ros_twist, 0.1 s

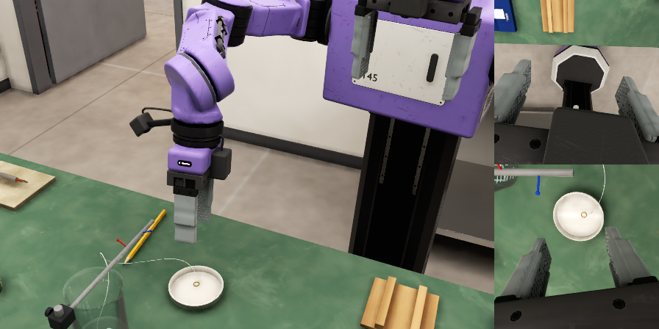R 688 -100 113, 20 7 -98, -92 -32 -22, 60. L 579 126 355, 0 0 -100, 0 -100 0, 94. Camera 1142 271 588, -71 -45 -54, -54 84 2

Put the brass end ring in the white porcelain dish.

finished: true
